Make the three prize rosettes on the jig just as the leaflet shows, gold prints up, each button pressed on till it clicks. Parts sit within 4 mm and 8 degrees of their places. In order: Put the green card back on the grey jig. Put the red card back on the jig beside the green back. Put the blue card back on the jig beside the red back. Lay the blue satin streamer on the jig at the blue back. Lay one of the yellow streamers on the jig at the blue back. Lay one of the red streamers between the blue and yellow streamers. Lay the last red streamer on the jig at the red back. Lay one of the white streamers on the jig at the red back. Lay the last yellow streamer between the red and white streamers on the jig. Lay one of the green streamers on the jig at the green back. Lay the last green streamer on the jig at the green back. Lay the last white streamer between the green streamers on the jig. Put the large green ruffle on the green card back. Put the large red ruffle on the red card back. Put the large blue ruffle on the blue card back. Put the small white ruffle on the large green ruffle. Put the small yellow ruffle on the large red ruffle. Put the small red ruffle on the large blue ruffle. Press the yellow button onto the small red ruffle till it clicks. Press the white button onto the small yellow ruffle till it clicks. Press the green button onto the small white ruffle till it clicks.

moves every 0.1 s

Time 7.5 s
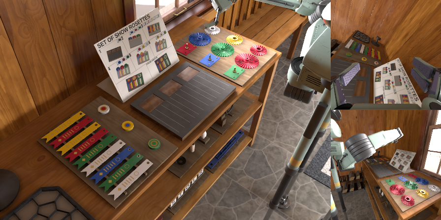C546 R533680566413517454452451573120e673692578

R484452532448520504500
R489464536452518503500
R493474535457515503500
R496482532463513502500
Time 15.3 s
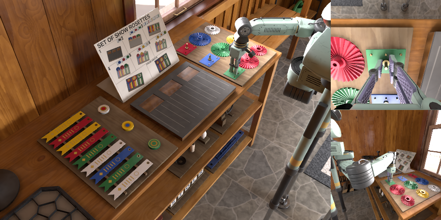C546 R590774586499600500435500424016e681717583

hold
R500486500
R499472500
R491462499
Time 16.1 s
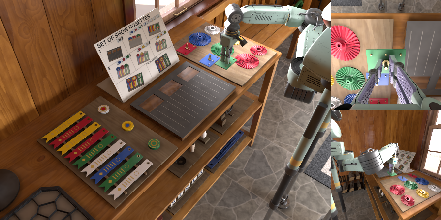C546 R574756584500600500435500424016e667707586

R445500495500501500500
R446500495e447494508
R445500494e446493504
R446500495
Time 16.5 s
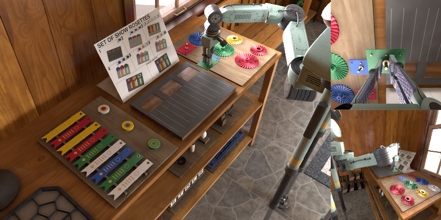C546 R552756582501600500434500425016e644704590

R447503495
R449510496
R456519496
R471525498e475511499
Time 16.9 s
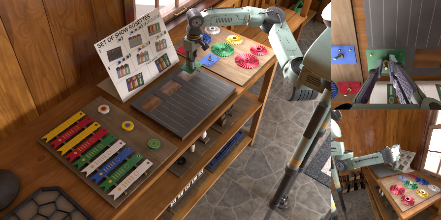C546 R532761580501600500434500425016e624707590

R486526499e490511501
R497517501e500507502
R500507500
hold
hold
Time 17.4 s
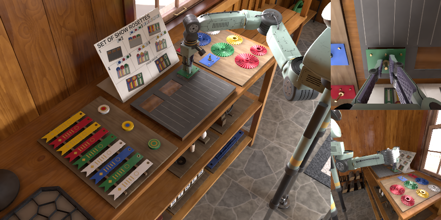C546 R531767580500600500434500425016e621710590

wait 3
R500504499
R500509499
R500511499
R499509499500501500500
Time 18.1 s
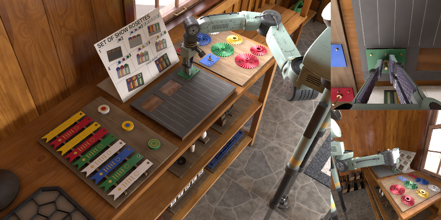C546 R531770580500600500434500425016e621711590

R500506499
hold
hold
hold
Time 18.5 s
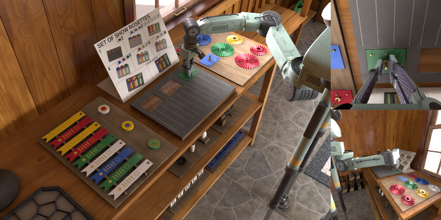C546 R531771580500600500433500426016e621712591

R500500500500500500512
hold
hold
hold
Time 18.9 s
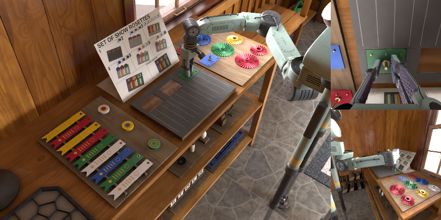C546 R531771580500600500433500426028e621712591

hold
hold
R500485501
R501471504e501484496
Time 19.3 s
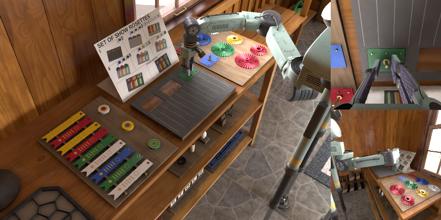C546 R530767580500600500433500425028e621711590

R504464517500499500503
R509468532
R511480546
R511492553e507501502
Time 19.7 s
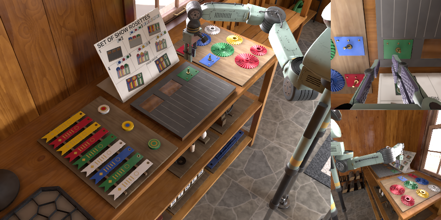C546 R534756594500600500434500425031e623707590

R506500557e500503501
R500501557e491504499
R495501556501499500500e481506498
R493502556e474506496
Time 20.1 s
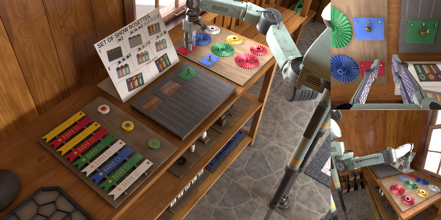C546 R534756618500600499435499424031e620709590

R491506554
R491512551
R494520535
R497524518
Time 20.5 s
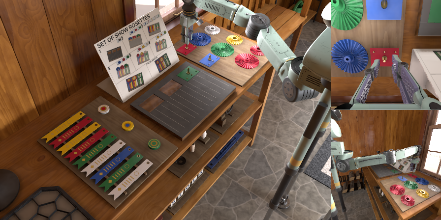C546 R532762635500600499435499424031e607713587

R498517506
hold
hold
hold
hold
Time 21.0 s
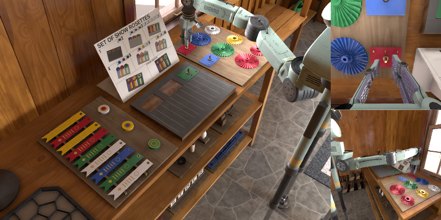C546 R531765636500600500435500424031e607715587

R500506501
R500513501
R500518501
R500517500
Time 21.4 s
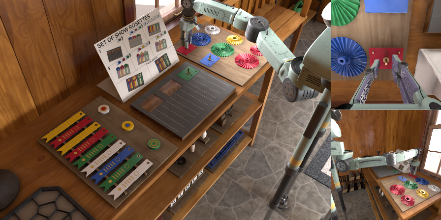C546 R531769636500600500435500424031e607718588

R500515500
R500511500e500501501
R500506500e500498500
Re500498500
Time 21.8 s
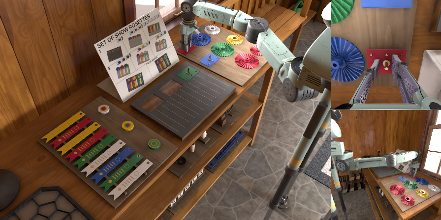C546 R531774636500600500434500424031e608719588

R500500500500500500497
hold
R499500500500500500481
hold
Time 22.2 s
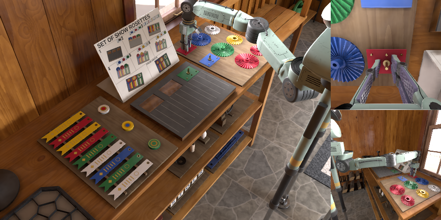C546 R531774636500600500434500424025e608719588

hold
hold
hold
hold
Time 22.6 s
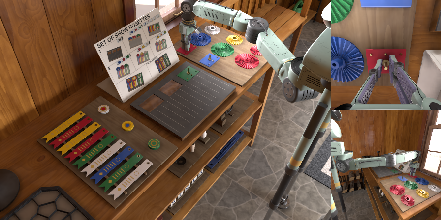C546 R531774636500600500435500424016e608719588

hold
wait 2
R501484500
R501468498
R503457486
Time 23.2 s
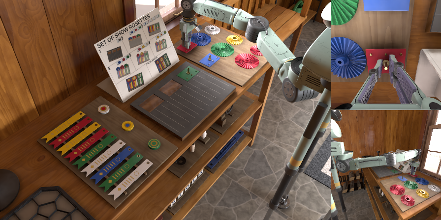C546 R531768636500600500435500424016e608716588

R507459473
R511474459e533481506
R514488448e538486507
R513498441e535491506
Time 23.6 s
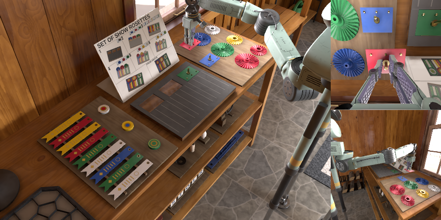C546 R535756621500600502435501424016e620709590

R510500440e526494503
R502501439498501500500e513495501
R494501440e500496499
R483500442e486494496
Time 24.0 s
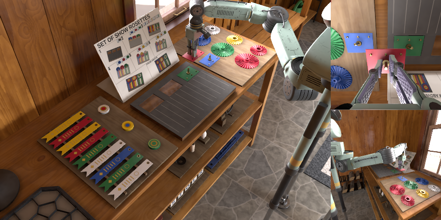C546 R536756597499600501434500425016e626706590

R475501446
R469501448
R465501450e461498489
R464500453e460496486
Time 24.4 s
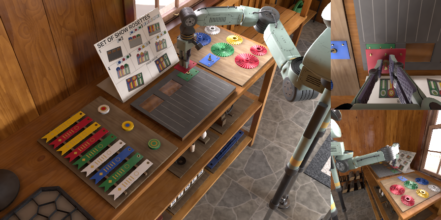C546 R524757575500600500434500425016e614705587

R465501454500501500500e460498484
R466509455e461503484
R470519461e466508486
R479527473e476512491
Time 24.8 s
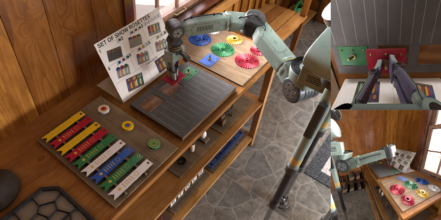C546 R510760557501600500433501426016e597706580

R490527488e490513498
R497519497
R500506500
hold
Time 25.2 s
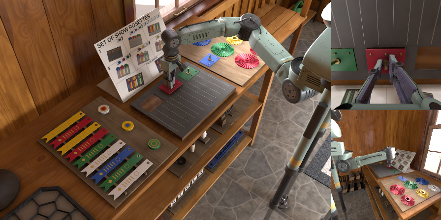C546 R508768554500600500433500426016e594709580

hold
hold
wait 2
R500504500
R500507500
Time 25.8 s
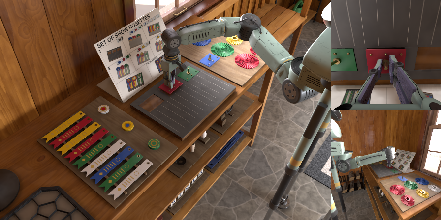C546 R508768554500600500433500426016e594709580

R500509500
R500508500
hold
hold
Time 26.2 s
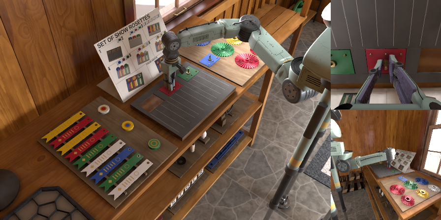C546 R508771554500600500433500426016e594711580

hold
R500500501500500500512
hold
hold
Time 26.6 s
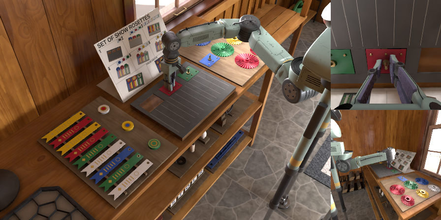C546 R508771554500600500433500426023e594711580

hold
hold
hold
R500486500
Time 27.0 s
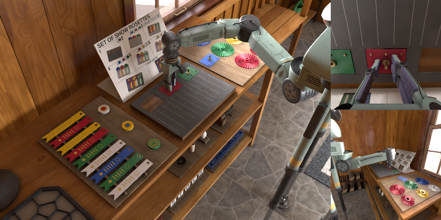C546 R508771554500600500433500426028e594711580

R503471502e504485498
R511463512e514480502
R521467524e524484508
R529479534e533491513
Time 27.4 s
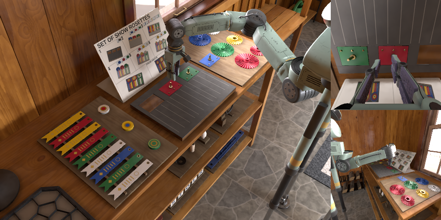C546 R514757560500600500433500426028e599705581

R535491539500499500500e540497516
R537500541e541501516
R538500542e541502514
R537500542e540501511
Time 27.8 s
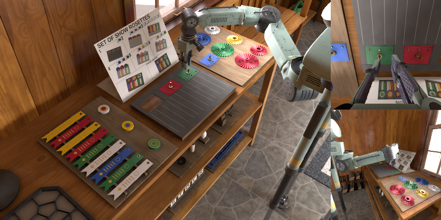C546 R529756577499600500434500425028e617704588

R537500541e538503509
R538500542e538502507
R538501542500499499500e536503505
R537500541e533505504
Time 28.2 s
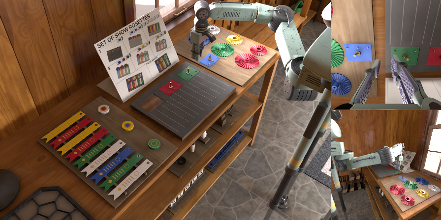C546 R544757594500600500435500424028e633705591

R536501541e532504502
R536506541e531505501
R533512537500500500500e527509501
R523519526e520512502
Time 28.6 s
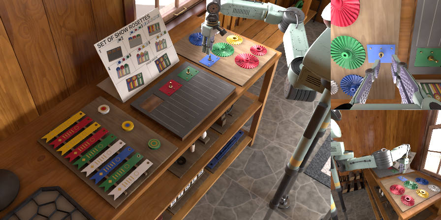C546 R559760610500600500435500424028e646708591

R511523513e510511502
R503517503e502508502
Re500504501
hold
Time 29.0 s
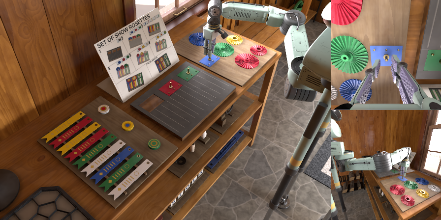C546 R560765612500600500435500424028e648712592

hold
hold
R501506499
R502512498
R502516498
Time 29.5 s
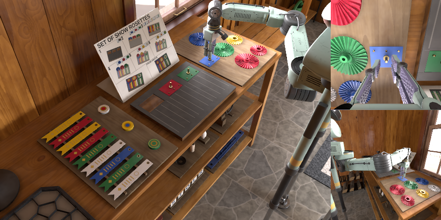C546 R561767611500600500435500424028e649713592

R501517499
R500515500
R500512500
R500507500
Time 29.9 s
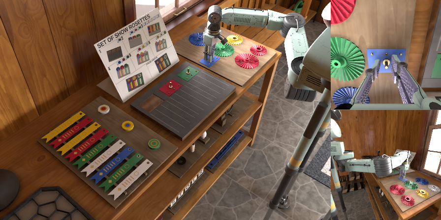C546 R561774611500600500435500424028e649716593

hold
hold
R500500499500500500484
hold
R500500500
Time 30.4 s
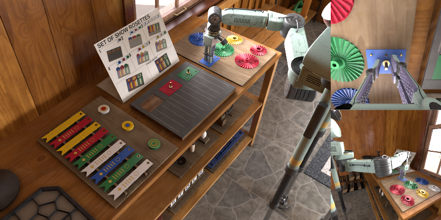C546 R561774611500600500435500424023e650717593

hold
hold
hold
R500500500500500500495
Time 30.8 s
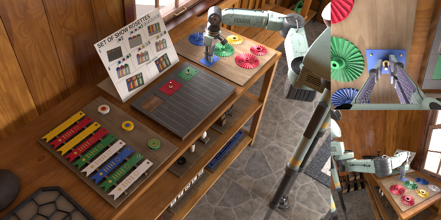C546 R561774611500600500435500424016e650717593

hold
hold
hold
hold
R500485500e499489498
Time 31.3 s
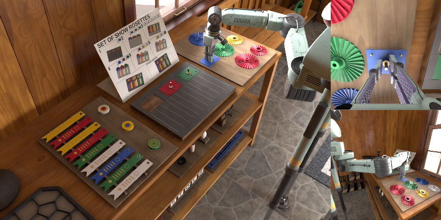C546 R561774611500600500435500424016e649717593

R499469498e497482497
R492457491e491477496
R483459481e483480497
R472472470e475483497
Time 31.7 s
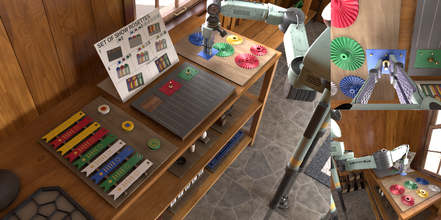C546 R556758606500600500434500424016e646709591

R465487462e469489498
R462499458e466494498
R462500457e464497498
R462500456e462497496
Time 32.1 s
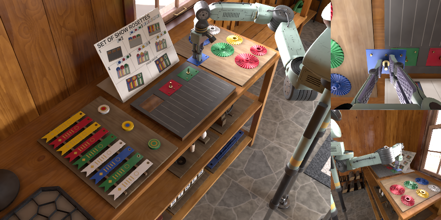C546 R541756589500600500435500424016e633705590

R461500456e460497494
R461501457e459497491
R461500457e458498489
R462500457e458498487
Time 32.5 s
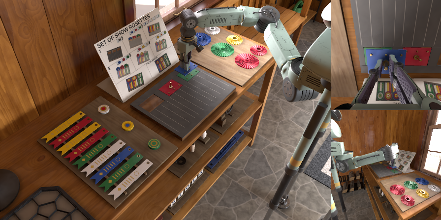C546 R525757571500600500435500424016e616704587

R461500456e457498484
R461500456e456498481
R462500457e457500479
R461500457e457501476
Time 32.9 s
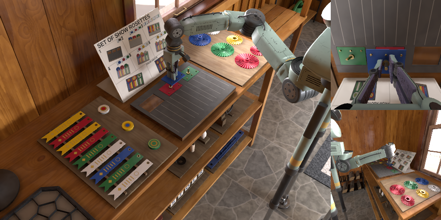C546 R509757553500600500434500424016e597704580

R461500456e457502473
R462500458e459502470
R463501458500499501500e460504468
R465510461e462508468
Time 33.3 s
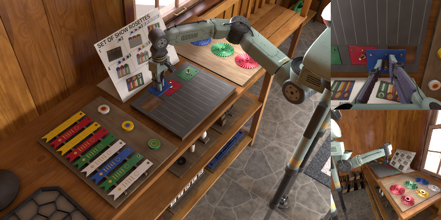C546 R493757536500600500435500424016e580705567

R468520464e468512471
R479527477e480514483
R490527489e490514494
R498518499e497508501
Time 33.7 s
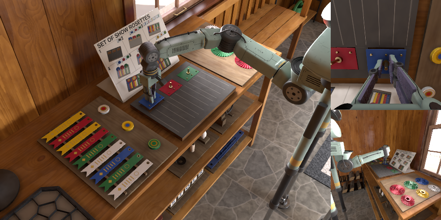C546 R485767527500600500435500424016e570710559

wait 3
R500500500
hold
hold
R500503500
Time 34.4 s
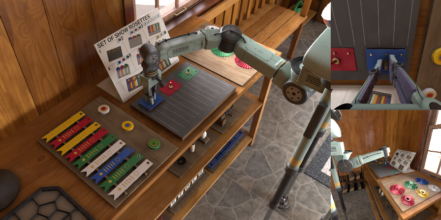C546 R485768527500600500435500424016e570711559

R500507500
R500509500
R500508500
hold
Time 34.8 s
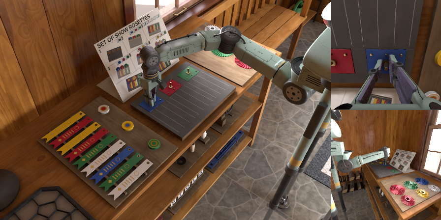C546 R485771527500600500435500424016e570712560

hold
R500500500
hold
R500500500500500499512
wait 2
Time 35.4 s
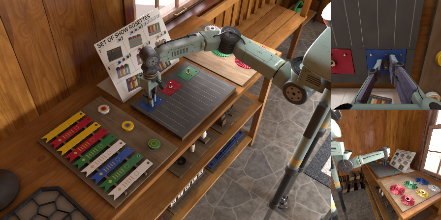C546 R485771527500600500435500424021e570713559

hold
hold
hold
R500487500
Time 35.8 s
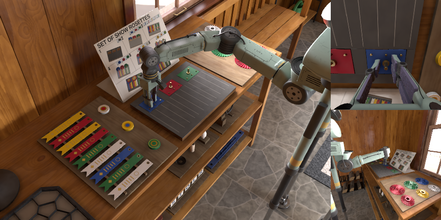C546 R486771527501600500435500424028e570713559

R500474500
R500466500
R500469500e501483494
R500481500
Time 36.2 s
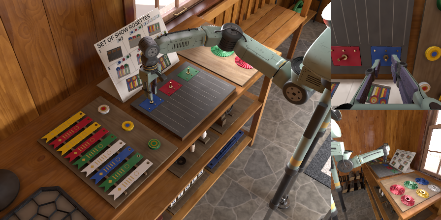C546 R485759527500600500435500424028e570708558

hold
R500500500
hold
hold
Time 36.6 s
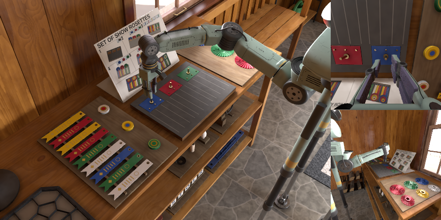C546 R485758527500600500435500424028e570706557

B501503500
B504508500
B507514500
B510519500
